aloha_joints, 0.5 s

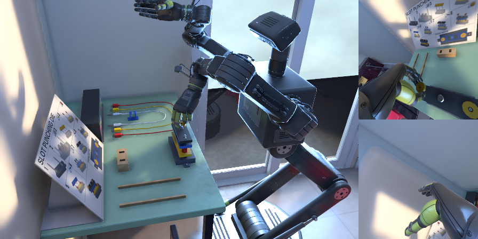R joints 116 52 -61 122 -144 89 -24, 469 -207 564, 85 51 17, 51 -86 2, 96, tips 15 -12 123, 21 106 124, 4 106 125, -13 107 122, -28 104 102. L joints 131 7 -106 112 99 -93 139, 385 9 173, 2 -4 -100, -75 -66 1, 21, tips 15 -26 124, 24 -63 125, 6 -61 126, -10 -43 56, -22 -42 51. Torso joints 304. Camera 608 1001 815, -18 -83 -52, -98 21 0
[2.283, 0.119, -1.854, 1.948, 1.732, -1.628, 2.417, 0.22, 0.015, -0.026, 0.124, 0.024, -0.063, 0.125, 0.006, -0.061, 0.126, -0.010, -0.043, 0.056, -0.022, -0.042, 0.051, 2.018, 0.915, -1.058, 2.135, -2.512, 1.545, -0.419, 1.00, 0.015, -0.012, 0.123, 0.021, 0.106, 0.124, 0.004, 0.106, 0.125, -0.013, 0.107, 0.122, -0.028, 0.104, 0.102, 0.304]

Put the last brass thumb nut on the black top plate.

[2.252, 0.102, -1.893, 1.943, 1.800, -1.661, 2.550, 0.07, 0.016, -0.042, 0.120, 0.023, -0.056, 0.123, 0.006, -0.054, 0.122, -0.010, -0.043, 0.056, -0.021, -0.041, 0.051, 2.019, 0.916, -1.058, 2.136, -2.511, 1.546, -0.419, 1.00, 0.015, -0.012, 0.123, 0.021, 0.106, 0.124, 0.004, 0.106, 0.125, -0.013, 0.107, 0.122, -0.028, 0.104, 0.102, 0.304]
